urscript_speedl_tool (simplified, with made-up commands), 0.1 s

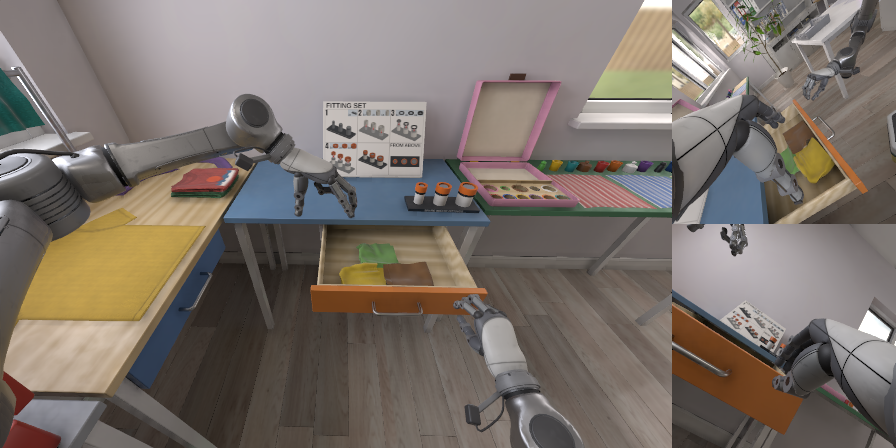R 289 513 320, -3 57 82, -2 -82 57, 16, tips 16 35 135, 25 66 135, 7 67 135, -10 44 71. L -28 324 456, 14 99 -1, -99 14 9, 104, tips 9 10 133, 26 -112 135, 7 -112 136, -11 -44 72. Base. Head 0 38. Camera 1256, 0 62 79, 100 0 0

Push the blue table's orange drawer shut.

right: speedl(in_tool([0.022, -0.054, 0.078, -0.08, -0.09, 0.04]), a=5)
right: rq_move(217)
right: set_thumb([0.000, 0.000, 0.000])
right: set_index([0.000, 0.000, 0.000])
right: set_middle([0.000, 0.000, 0.000])
right: set_ring([0.000, 0.000, 0.000])
left: speedl(in_tool([0.000, 0.000, 0.000, 0.00, 0.00, 0.00]), a=5)
left: rq_move(0)
left: set_thumb([0.000, 0.000, 0.000])
left: set_index([0.000, 0.000, 0.000])
left: set_middle([0.000, 0.000, 0.000])
left: set_ring([0.000, 0.000, 0.000])
set_base([0.000, 0.000, 0.00])
set_head([0.00, 0.00])
